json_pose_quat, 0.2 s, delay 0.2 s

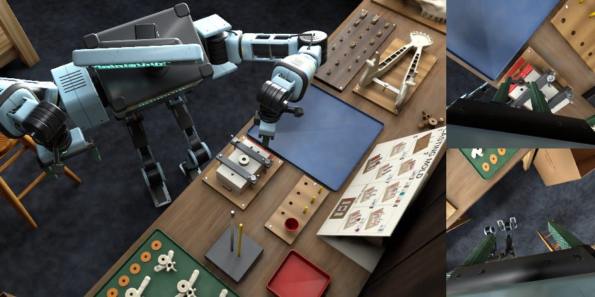R 381 -323 278, 0 0 -100, 0 -100 0, 110. L 464 238 136, 0 0 -100, 78 -63 0, 38. Base. Camera 1021 -187 1201, -47 22 -85, 45 89 -1
{"right": {"position": [0.381, -0.323, 0.278], "rotation": [0.001, 1.000, 0.000, 0.000], "gripper": 0.110}, "left": {"position": [0.464, 0.238, 0.136], "rotation": [0.001, -0.902, -0.432, 0.001], "gripper": 0.038}, "base": [0.000, 0.000, 0.000]}

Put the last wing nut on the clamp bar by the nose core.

{"right": {"position": [0.380, -0.323, 0.279], "rotation": [0.000, 1.000, 0.000, 0.001]}, "left": {"position": [0.448, 0.136, 0.144], "rotation": [0.002, -0.934, -0.358, 0.002], "gripper": 0.000}}
